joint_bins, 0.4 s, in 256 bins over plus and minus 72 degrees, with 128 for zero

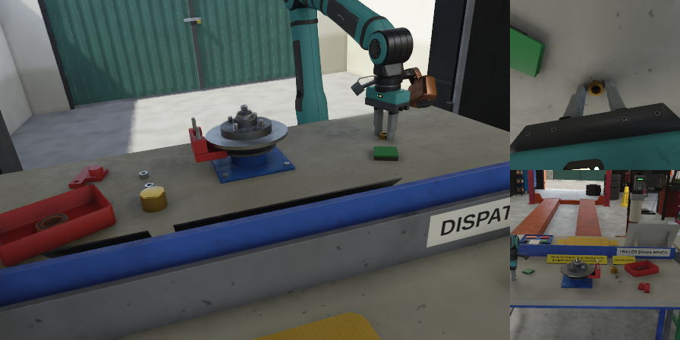R joints 10 -15 126 0 70 -99, 472 -72 14, 0 0 -100, -100 2 0, 36. Camera 1168 -785 371, -82 38 -42, 45 89 -8

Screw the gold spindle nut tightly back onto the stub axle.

128 128 128 128 128 128 0
